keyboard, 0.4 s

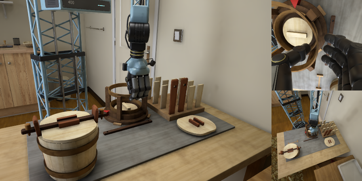R 4 313 835, -3 99 10, 50 10 -86, 30, tips 0 -27 176, 30 25 178, 0 27 178, -30 24 177. Base. Camera 471, 1 34 94, 100 -3 0

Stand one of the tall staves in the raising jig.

> r7 s1 index 0 8 1 ring 0 9 1
